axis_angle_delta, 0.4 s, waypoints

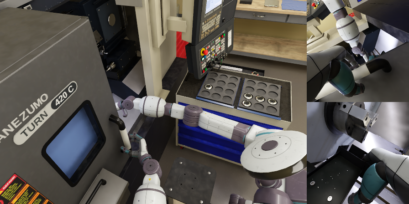R 1199 -195 874, 48 22 -85, 82 23 52, 87, tips 21 4 153, 31 110 154, 6 115 154. L 849 34 1034, 99 4 -14, -4 100 0, 38, tips 22 -29 154, 30 -87 154, 6 -87 155. Camera 379 517 2013, 33 -61 -72, -91 -40 -8

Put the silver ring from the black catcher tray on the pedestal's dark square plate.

right position: -0.1 0.2 0.1; rotation: -0.39 0.92 0.01 0.7; gripper: 8.3; thumb: 0.0 -0.1 0.0; index: -0.1 0.0 0.0; middle: 0.1 -1.0 0.0
left position: 0.0 0.1 0.0; rotation: -0.24 0.56 -0.80 0.1; gripper: 3.6; thumb: 0.0 0.0 0.0; index: 0.1 0.4 0.0
